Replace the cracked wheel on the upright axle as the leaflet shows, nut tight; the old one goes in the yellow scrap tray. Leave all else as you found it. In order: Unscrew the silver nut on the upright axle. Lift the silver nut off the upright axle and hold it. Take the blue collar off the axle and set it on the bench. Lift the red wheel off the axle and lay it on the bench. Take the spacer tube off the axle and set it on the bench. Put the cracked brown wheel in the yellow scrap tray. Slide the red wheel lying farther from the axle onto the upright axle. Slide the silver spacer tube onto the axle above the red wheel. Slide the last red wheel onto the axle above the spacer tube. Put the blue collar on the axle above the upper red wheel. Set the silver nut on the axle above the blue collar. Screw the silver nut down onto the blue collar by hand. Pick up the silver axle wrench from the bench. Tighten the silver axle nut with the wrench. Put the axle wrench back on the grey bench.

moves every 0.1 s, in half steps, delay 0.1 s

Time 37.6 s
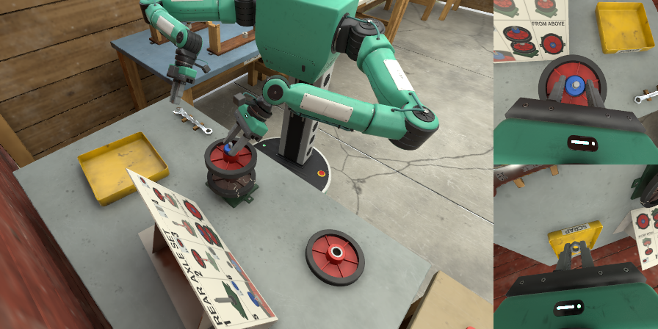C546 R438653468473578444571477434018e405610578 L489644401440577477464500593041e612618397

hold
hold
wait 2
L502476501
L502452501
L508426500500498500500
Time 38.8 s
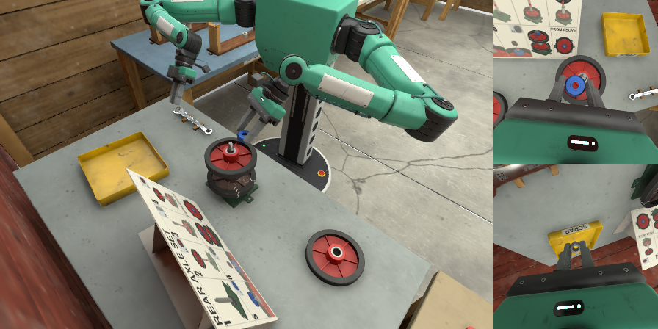C546 R438652468473578444571477434018e405611578 L502630398442577472456500590041e620611397

L601540482500482500500
L594548481500482500500
L579564487500486500500
L564580491500488498500
L538594495e536522520
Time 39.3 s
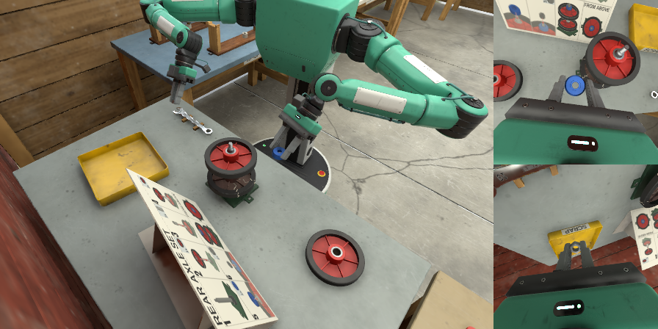C546 R438652468473578444571477434018e405610578 L526644393447576463443500582041e645614405

L518602498500496500500e522526513
L506604501
R500498502 L503604503
L503598503
L503592503
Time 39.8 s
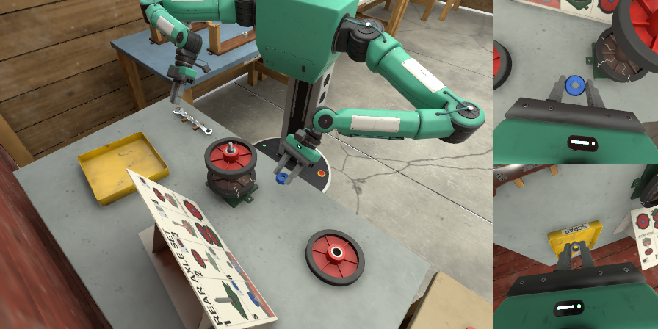C546 R438653468473578444571477434018e405610578 L530671393449577462440500580041e651622409

L500570502500500500500
L500548502e494514499
L500532502
L500520502
L501510504
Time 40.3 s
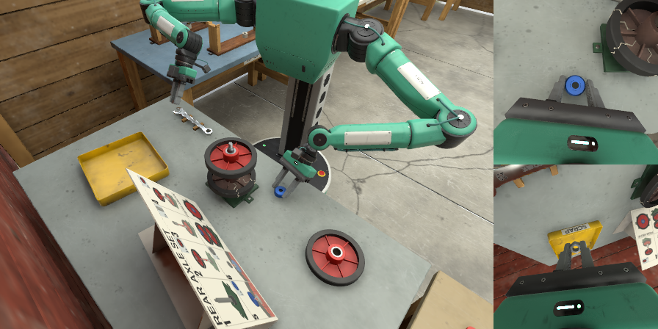C546 R438653468473578444571477434018e405610578 L530686393449577462441500580041e650629410

L502502501
hold
hold
L500500500500500500523
hold
hold
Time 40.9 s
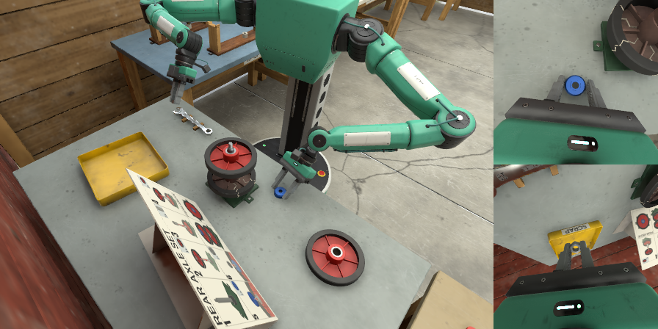C546 R438653468473578444571477434018e405610578 L530687393448577462441500580055e650629410

hold
L505486505
L513468509
L523448517
L536432528
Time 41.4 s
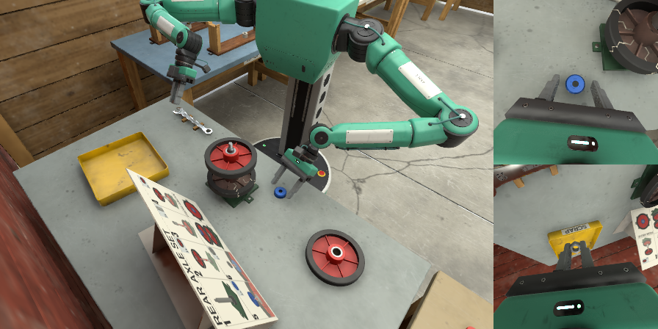C546 R438653468473578444571477434018e405610578 L532682394448577462441500580064e653627411

L528422539500504500500
L503420547500508502500
L472420546500512502509e477480483
L447422537498514500500e451484469
L433422529498514500500
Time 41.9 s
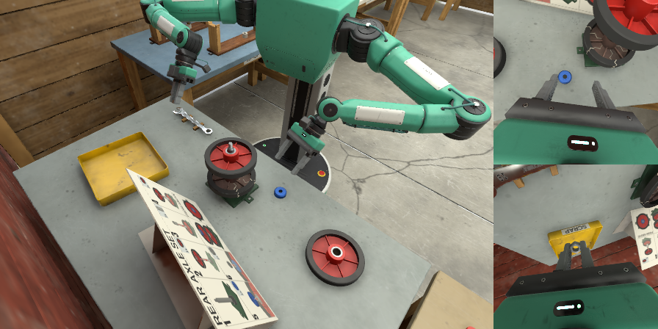C546 R438652468473578444571477433018e405610578 L532663404445576465446500584073e655621411

L429426519500514502500
L425428512499514502500
L423432504499514502500
L421434497499514502500
L423442490499512502500e426480477
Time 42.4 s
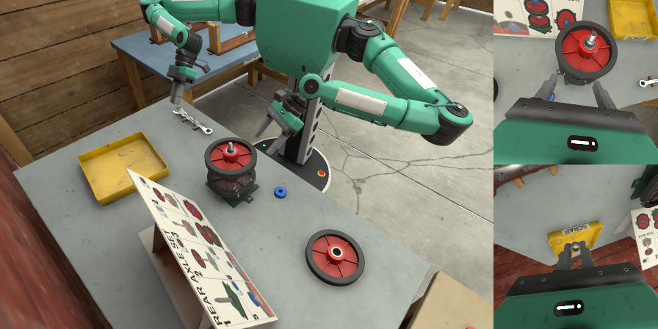C546 R438653468473578444571477433018e405610578 L510643407440575472458500591073e632617400

L436454489499508502500
L453464491499506502500
L472478494500504502500
hold
L500496500
